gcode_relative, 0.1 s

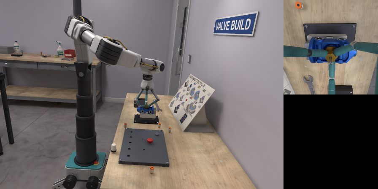R 455 -207 949, 3 0 -100, -85 52 -3, 13, tips 0 -12 165, 13 5 165, -9 8 165. Base. Camera 399 -1377 1431, 2 95 -31, 100 0 6

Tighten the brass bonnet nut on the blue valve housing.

G91 G1 X0.0 Y0.0 Z0.0 A-0.2 B0.1 C-3.6 S16.8
